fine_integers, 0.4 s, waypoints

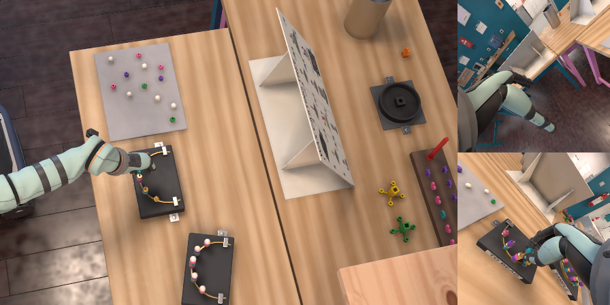R 518 -500 108, 0 0 -100, 99 -13 0, 7, tips 12 30 104, 20 50 105, 5 50 105. L 513 225 314, 0 0 -100, -100 0 0, 81, tips 13 10 103, 18 -89 104, 3 -90 105. Base. Camera 340 -1145 1874, 21 32 -92, 93 -34 9
51829,-50047,10772,-23598,-20672,-10,682,1218,3044,10441,2028,4984,10498,493,4989,10510,51317,22512,31450,22210,-22205,-37,8060,1280,1034,10331,1778,-8904,10426,344,-8953,10525,0,0,0

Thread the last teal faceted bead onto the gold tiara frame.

51866,-50060,8716,-23671,-20578,-17,0,1318,3845,10241,1912,4449,10310,467,4529,10328,51310,22528,31449,22211,-22205,-17,8060,1279,1034,10331,1778,-8904,10425,344,-8954,10525,-5,4,0
